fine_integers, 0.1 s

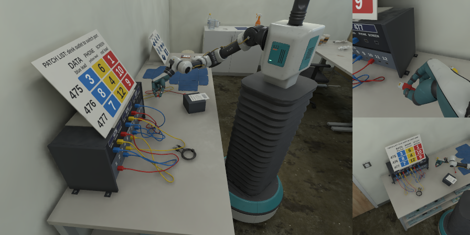R 518 -426 113, 39 51 -77, 78 -63 -2, 2, tips 17 35 124, 16 59 126, 7 45 63, -10 43 56, -22 42 51. Base. Camera 1059 454 683, -50 -65 -58, -79 61 0
51830,-42595,11318,-24330,-11555,-8632,201,1714,3470,12427,1576,5852,12556,661,4488,6273,-993,4324,5571,-2195,4201,5057,0,0,0

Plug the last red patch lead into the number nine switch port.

52470,-42447,12053,-25607,-9700,-9157,0,1859,4678,12025,1774,4652,12114,654,4467,6295,-1003,4335,5554,-2134,4130,5110,-29,3,0
